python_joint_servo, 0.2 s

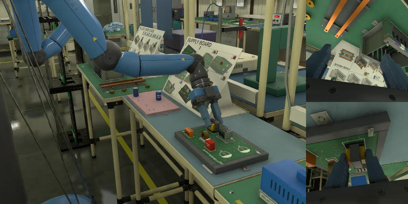R joints 6 24 61 -38 -85 91, 563 -408 51, -5 -62 -79, 100 -7 0, 33. L joints 23 -7 135 0 -98 1, 430 364 214, 47 19 -86, -40 92 -1, 94. Torso joints 741. Camera -10 -1148 468, 40 85 -34, 90 -44 -4
right.servo_j([0.112, 0.426, 1.063, -0.667, -1.487, 1.589])
right.gripper.move(0.033)
left.servo_j([0.403, -0.118, 2.353, 0.005, -1.703, 0.011])
left.gripper.move(0.094)
torso.move(0.741)

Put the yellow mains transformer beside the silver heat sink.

right.servo_j([0.111, 0.427, 1.057, -0.668, -1.483, 1.592])
right.gripper.move(0.000)
